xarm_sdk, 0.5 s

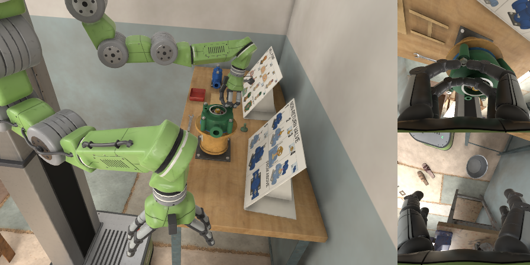R 445 -360 308, 0 -1 -100, 96 28 0, 126, tips 18 -82 142, 18 82 142, -18 82 142, -18 -82 142. L 556 335 216, -16 -6 -99, 37 -93 0, 8, tips 19 11 130, 18 -13 130, -18 -7 130, -18 6 130. Base. Camera 511 -654 836, -6 78 -62, 99 11 5
right.set_servo_cartesian([445.3, -359.9, 307.5, -179.8, 0.6, 106.0])
right.set_gripper_position(850)
right.move_thumb(18.5, -82.2, 142.0)
right.move_index(18.4, 82.0, 141.8)
right.move_middle(-18.4, 82.3, 142.2)
right.move_ring(-18.4, -82.2, 142.0)
left.set_servo_cartesian([555.8, 335.2, 216.0, -180.0, 9.6, 21.5])
left.set_gripper_position(52)
left.move_thumb(18.6, 11.1, 130.2)
left.move_index(18.4, -12.5, 130.1)
left.move_middle(-18.4, -6.6, 129.7)
left.move_ring(-18.4, 5.9, 129.9)
base.move(0.0, 0.0, 0.0)

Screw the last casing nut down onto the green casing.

right.set_servo_cartesian([445.4, -359.7, 307.4, -179.8, 0.6, 106.0])
right.move_thumb(18.5, -82.7, 141.5)
right.move_index(18.4, 81.7, 141.8)
right.move_middle(-18.4, 82.2, 142.2)
right.move_ring(-18.4, -82.1, 142.2)
left.set_servo_cartesian([554.2, 347.7, 215.1, -179.7, 10.0, -19.0])
left.set_gripper_position(0)
left.move_thumb(18.6, 8.8, 129.5)
left.move_index(18.4, -8.0, 128.3)
left.move_middle(-18.4, -4.5, 128.7)
left.move_ring(-18.4, 3.2, 128.2)
